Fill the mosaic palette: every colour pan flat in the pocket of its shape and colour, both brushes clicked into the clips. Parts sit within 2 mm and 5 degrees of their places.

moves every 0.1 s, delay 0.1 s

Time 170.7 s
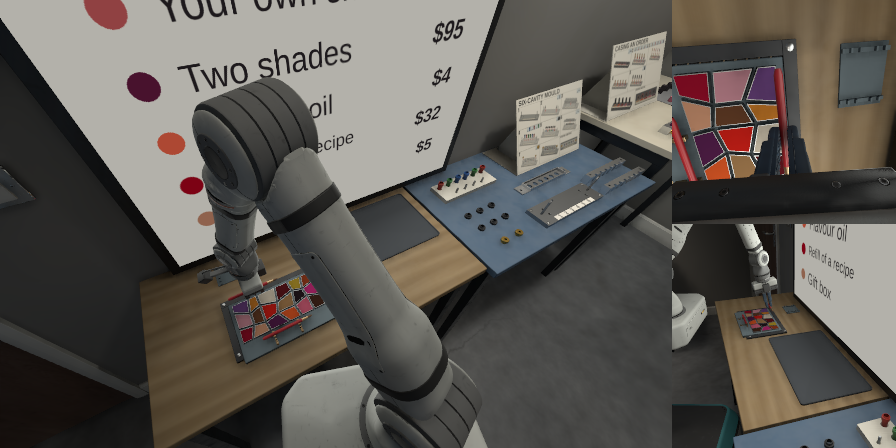C548 R446681351493599513453486587008e483540316

R544501456494500497500
R542502459494501497500
R538505463495501497500
R528510472495500497500
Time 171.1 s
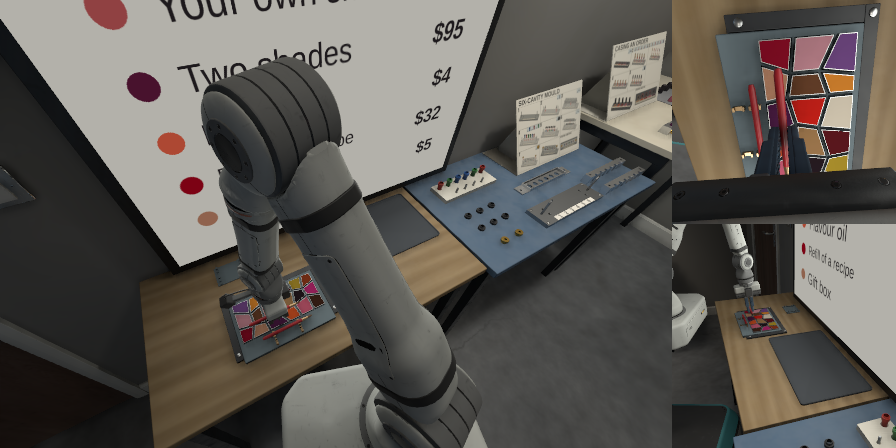C548 R464681333497600505453494588008e488534311

R517516483
R507515493497500498500
R502509498
hold
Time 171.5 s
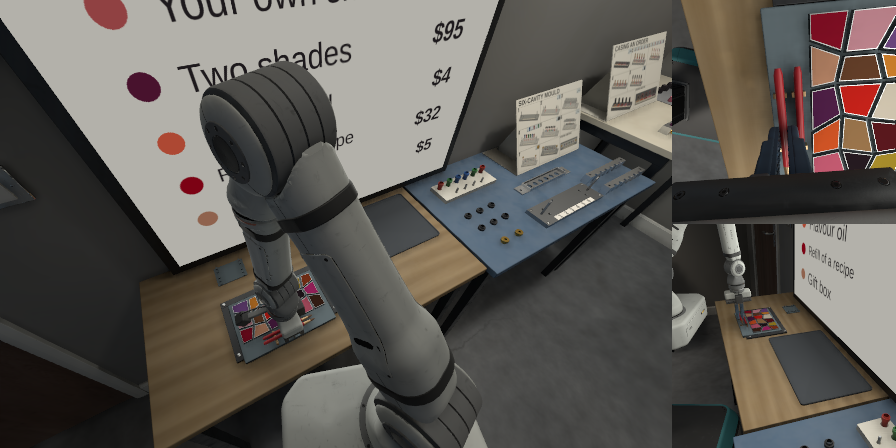C548 R472687325500600500453501588008e486537313

hold
hold
R500503500
R500506500
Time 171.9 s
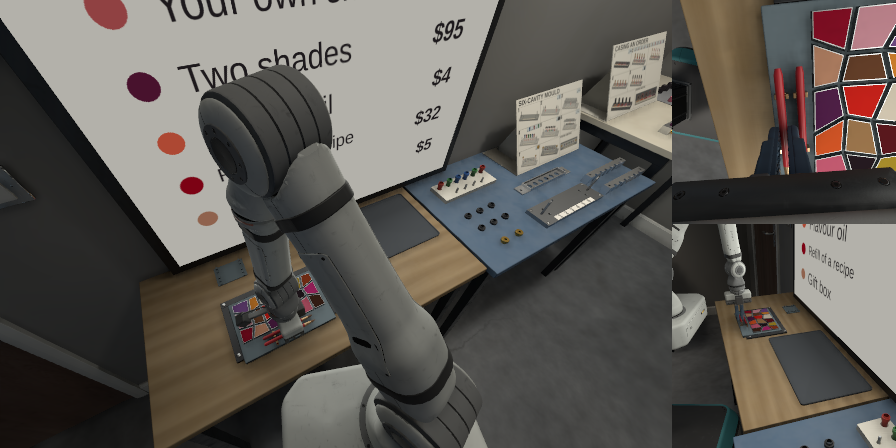C548 R472687325500600500453501588008e486537314

R500508500
R500508500
R500507500
R500507500
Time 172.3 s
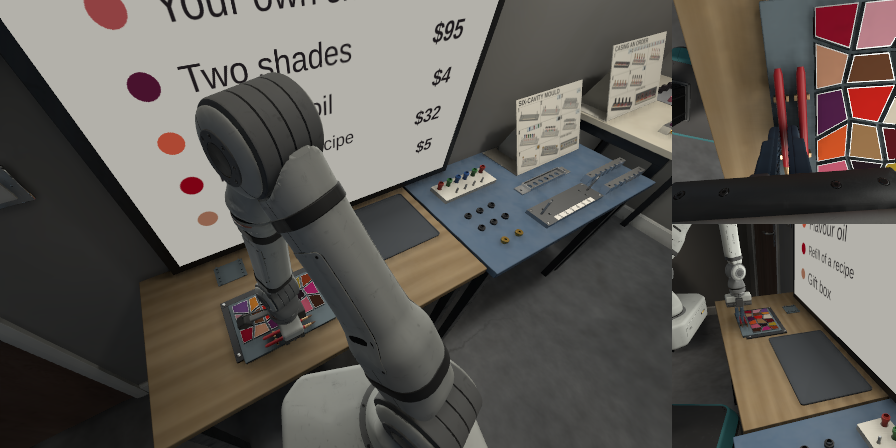C548 R472690325500600499453501588008e483540316

hold
hold
R500502500
R500499500
R500498500
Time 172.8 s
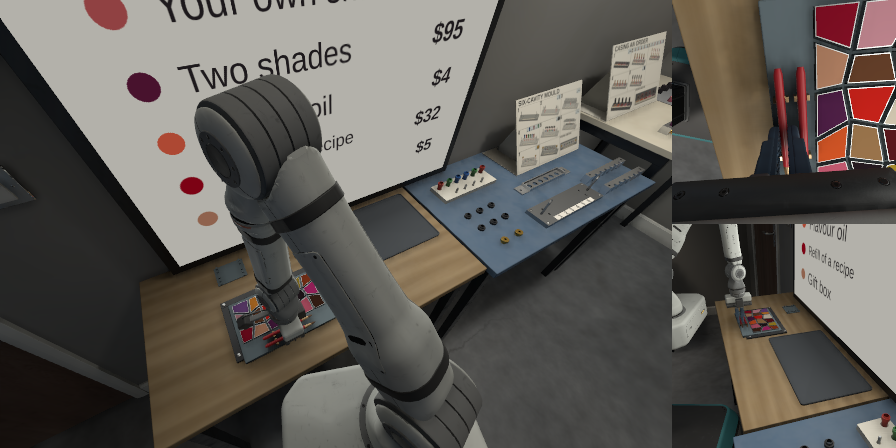C548 R472690325500600500453500588008e483540316

hold
hold
R500499500500500501510
R500499500500500501504
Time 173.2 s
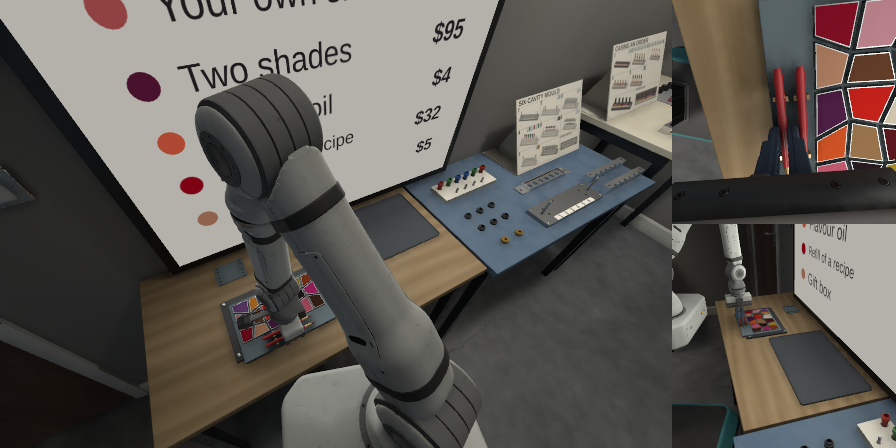C548 R472690325500600500453501588008e483540316

R500498500
R500492500
R500486500
R500480500
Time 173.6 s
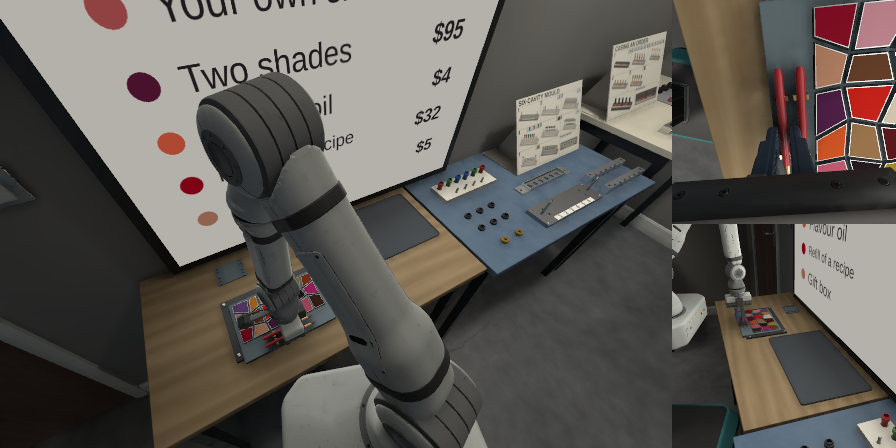C548 R472689325500600499453500588012e484539315

R500478499
R500485500
R501494500
hold
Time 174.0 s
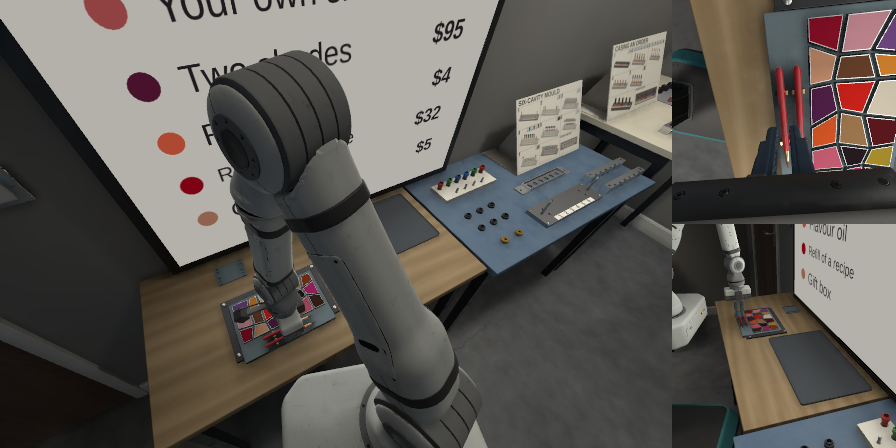C548 R472682325499600500453500588012e490533310

R500500500
hold
R498492501500500499540
R495480503500500499540
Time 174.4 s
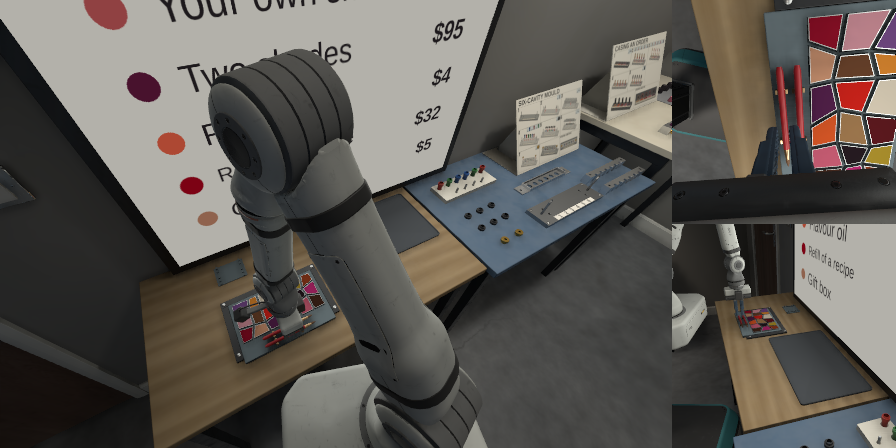C548 R472681325500600499453500588012e491532310

R487466507501500500540
R477458513500500501540
R470457517500500500540
R469462519500500500540
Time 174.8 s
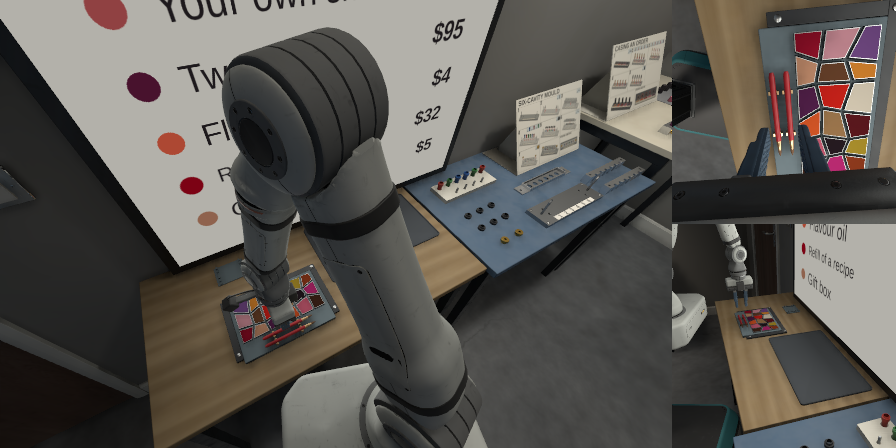C548 R467670328500600500453500588035e497527303

R473471516500500500540
R478479513500500500540
R486487508500500500538
R493494504
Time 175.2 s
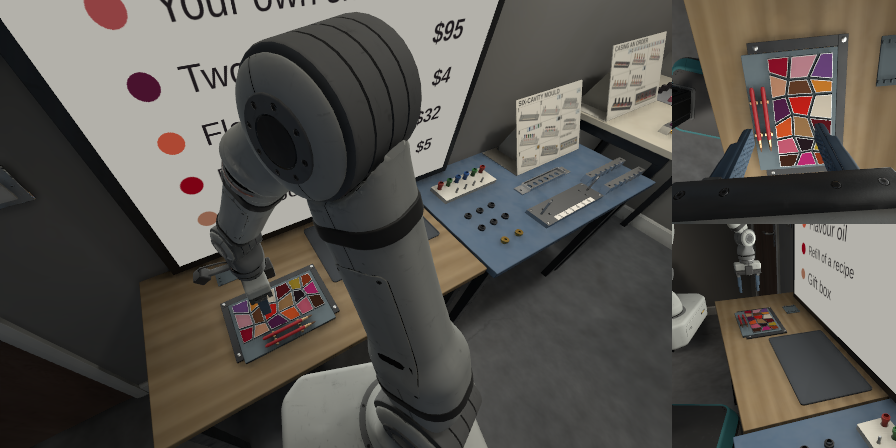C548 R456657334500600500453500588071e500524299

hold
hold
hold
hold
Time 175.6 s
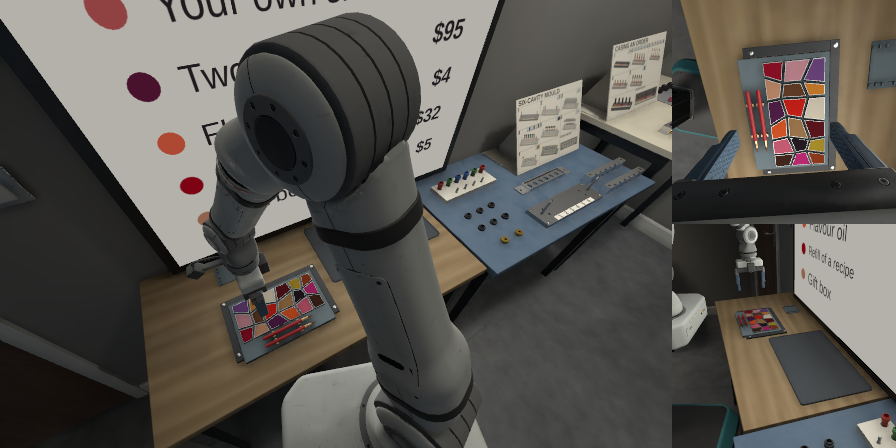C548 R454656335500600500453500588100e500524299

hold
hold
hold
hold
